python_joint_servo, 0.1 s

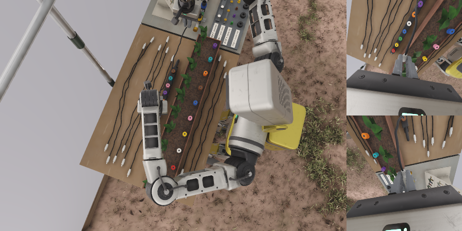R joints 118 59 -105 93 -77 105 -55, 434 -347 295, -8 -8 -99, 100 -4 -8, 10. L joints 113 31 -97 98 -70 93 -5, 428 110 290, 0 2 -100, -94 -33 -1, 10. Torso joints 476. Base. Camera 292 254 1135, 7 -19 -98, -94 -34 0
right.servo_j([2.060, 1.030, -1.831, 1.619, -1.340, 1.838, -0.967])
right.gripper.move(0.010)
left.servo_j([1.979, 0.548, -1.700, 1.719, -1.229, 1.627, -0.081])
left.gripper.move(0.010)
torso.move(0.476)
base.move(0.000, 0.000, 0.000)

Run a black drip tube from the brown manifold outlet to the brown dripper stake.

right.servo_j([2.061, 1.030, -1.830, 1.623, -1.339, 1.839, -0.963])
right.gripper.move(0.000)
left.servo_j([1.980, 0.553, -1.700, 1.724, -1.229, 1.626, -0.081])
left.gripper.move(0.000)
base.move(-0.006, 0.000, 0.045)
